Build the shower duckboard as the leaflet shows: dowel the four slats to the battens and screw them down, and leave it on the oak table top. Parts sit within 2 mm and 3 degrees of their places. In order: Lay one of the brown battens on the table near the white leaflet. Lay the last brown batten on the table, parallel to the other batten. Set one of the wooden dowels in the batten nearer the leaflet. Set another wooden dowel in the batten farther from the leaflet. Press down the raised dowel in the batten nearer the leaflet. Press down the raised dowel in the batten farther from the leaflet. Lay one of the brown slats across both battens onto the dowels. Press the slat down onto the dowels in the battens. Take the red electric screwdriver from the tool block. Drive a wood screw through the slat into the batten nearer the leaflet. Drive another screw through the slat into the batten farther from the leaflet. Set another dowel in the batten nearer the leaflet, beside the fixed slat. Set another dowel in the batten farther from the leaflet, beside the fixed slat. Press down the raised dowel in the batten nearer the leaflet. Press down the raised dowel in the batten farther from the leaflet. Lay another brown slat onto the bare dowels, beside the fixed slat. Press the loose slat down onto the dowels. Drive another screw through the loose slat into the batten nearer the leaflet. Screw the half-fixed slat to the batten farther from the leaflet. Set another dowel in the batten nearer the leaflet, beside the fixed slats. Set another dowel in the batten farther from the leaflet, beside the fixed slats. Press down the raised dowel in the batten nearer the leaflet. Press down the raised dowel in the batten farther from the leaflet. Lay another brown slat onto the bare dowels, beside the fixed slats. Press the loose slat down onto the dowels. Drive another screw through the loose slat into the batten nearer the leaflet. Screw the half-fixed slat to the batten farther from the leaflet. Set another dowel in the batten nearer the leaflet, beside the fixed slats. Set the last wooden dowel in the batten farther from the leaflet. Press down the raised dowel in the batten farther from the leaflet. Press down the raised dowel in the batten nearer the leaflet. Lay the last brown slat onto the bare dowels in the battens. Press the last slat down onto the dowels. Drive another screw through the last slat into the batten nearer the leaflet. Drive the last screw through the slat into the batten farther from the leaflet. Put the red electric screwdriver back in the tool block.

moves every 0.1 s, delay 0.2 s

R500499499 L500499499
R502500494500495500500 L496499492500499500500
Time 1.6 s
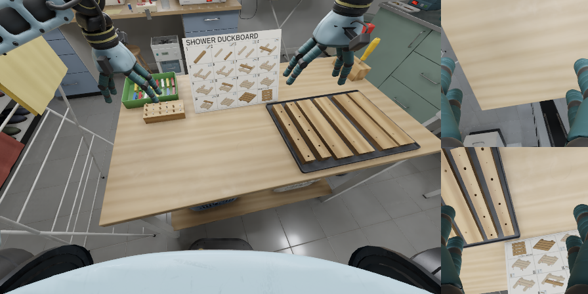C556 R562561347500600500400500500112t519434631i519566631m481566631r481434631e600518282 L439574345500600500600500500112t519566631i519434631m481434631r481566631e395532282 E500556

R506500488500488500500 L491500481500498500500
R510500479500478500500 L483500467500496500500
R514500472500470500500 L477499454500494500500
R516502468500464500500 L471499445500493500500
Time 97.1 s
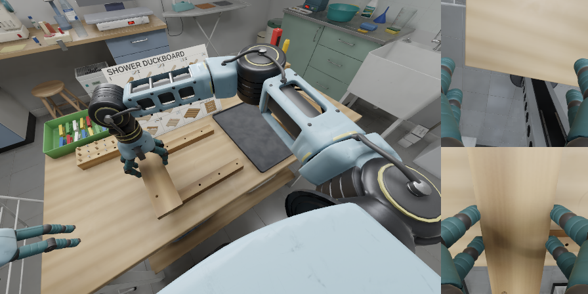C552 R446607315500600500584500554063t519462631i519541631m481541631r481461631e522544329 L407600253500600500572500570112t519566631i519434631m481434631r481566631e385549180 E468553

hold
hold
R502509502
R503519505
R504526507
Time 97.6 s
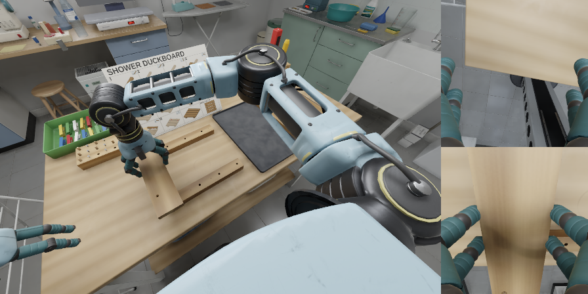C552 R447608315500600500584500554063t519462631i519541631m481541631r481461631e522544329 L407600253500600500572500570112t519566631i519434631m481434631r481566631e385549180 E468553

R504528508
R504525506
R503520504
R502515502
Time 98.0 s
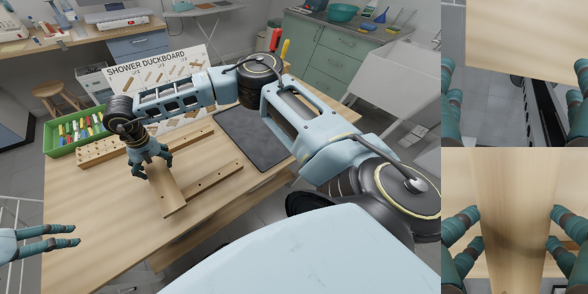C552 R447618318500600500584500554063t519462631i519541631m481541631r481461631e522549330 L407600253500600500572500570112t519566631i519434631m481434631r481566631e385549179 E468553

R502510501
R502506500
hold
hold
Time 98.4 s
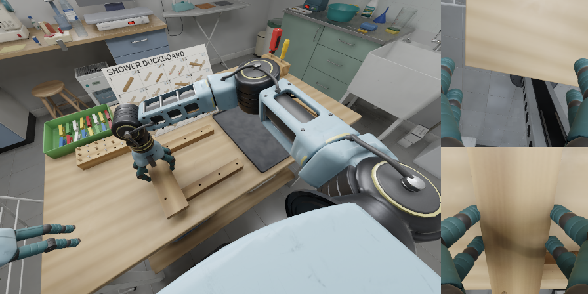C552 R448623318500600500584500554063t519462631i519541631m481541631r481461631e522551330 L407600253500600500572500570112t519566631i519434631m481434631r481566631e385549180 E468553

hold
R501500500
R501502500
R501503499
R502503499
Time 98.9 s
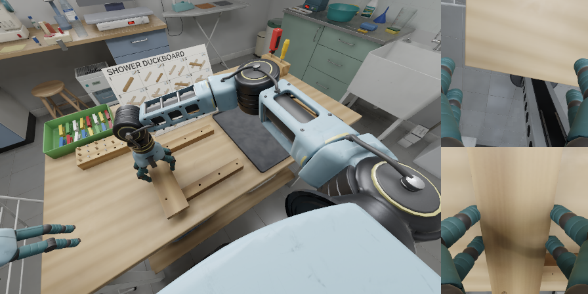C552 R448623318500600500584500554063t519462631i519541631m481541631r481461631e522552330 L407600253500600500572500570112t519566631i519434631m481434631r481566631e385549180 E468553

R502502499
hold
hold
R502499500
Rt500521497i500467493m500466493r500531493
